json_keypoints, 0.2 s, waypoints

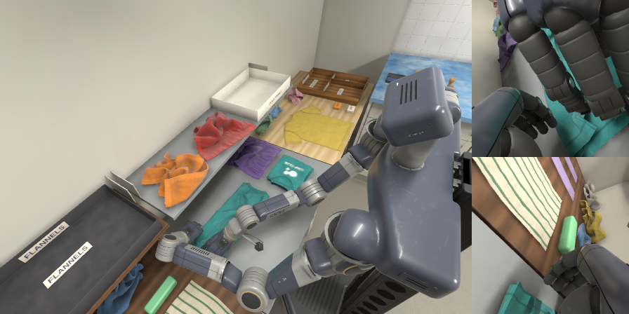R 484 303 63, 43 -3 -90, 14 99 3, 40, tips 15 20 125, 21 74 126, 4 74 125, -13 75 122, -28 77 109. L 605 303 52, 31 -1 -95, 3 100 0, 39, tips 15 -20 124, 21 -74 125, 4 -74 125, -12 -74 122, -28 -77 110. Base. Camera 149 534 978, 43 -56 -71, -84 -54 -8
{"right": {"points": [431.8, 306.5, 171.6, 479.6, 273.2, 62.5, 487.9, 332.3, 64.5], "thumb": [15.1, 19.5, 124.5], "index": [21.1, 74.3, 125.5], "middle": [3.9, 74.2, 125.5], "ring": [-12.7, 74.9, 121.9], "little": [-27.9, 76.6, 109.5]}, "left": {"points": [567.6, 304.4, 165.9, 605.8, 332.6, 51.8, 604.0, 273.5, 51.9], "thumb": [14.5, -20.0, 124.2], "index": [21.1, -74.0, 125.4], "middle": [4.2, -74.1, 125.5], "ring": [-12.5, -74.4, 121.9], "little": [-27.8, -76.6, 109.6]}, "base": [0.0, 0.0, 0.000]}

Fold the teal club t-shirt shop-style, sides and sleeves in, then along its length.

{"right": {"points": [427.5, 307.7, 173.2, 475.8, 273.9, 64.4, 484.2, 333.5, 66.3], "thumb": [15.1, 19.4, 124.5], "index": [21.0, 74.0, 125.5], "middle": [3.9, 73.8, 125.4], "ring": [-12.7, 75.0, 121.9], "little": [-27.8, 76.0, 109.5]}, "left": {"points": [563.2, 305.6, 168.0, 601.9, 333.6, 54.1, 600.1, 274.6, 54.3], "thumb": [14.7, -20.3, 124.2], "index": [21.1, -74.1, 125.4], "middle": [4.2, -74.1, 125.4], "ring": [-12.4, -73.6, 121.8], "little": [-27.7, -76.0, 109.6]}, "base": [-2.5, 0.9, 0.000]}
